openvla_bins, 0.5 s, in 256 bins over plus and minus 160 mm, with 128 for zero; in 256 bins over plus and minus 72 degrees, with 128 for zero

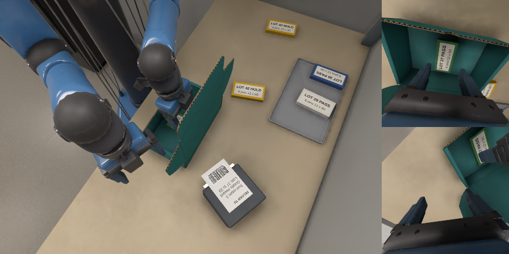R -113 84 529, 19 44 88, 79 -59 12, 94. L -20 -33 666, 22 45 87, 49 -82 30, 68. Base. Camera 679, -7 -38 -92

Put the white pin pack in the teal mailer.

128 128 128 128 128 128 255 167 56 129 128 128 129 183 128 128 128
